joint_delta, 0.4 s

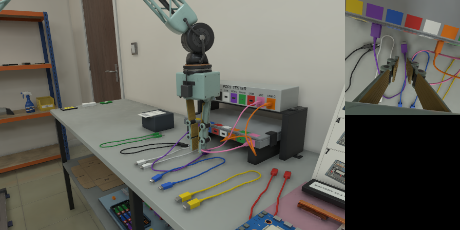R joints 26 42 95 0 42 -32, 771 -357 47, 0 0 -100, 10 -99 0, 24. Torso joints 23. Camera 268 -917 343, 56 79 -25, 81 -59 -4

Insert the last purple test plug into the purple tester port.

R488519456499526512510
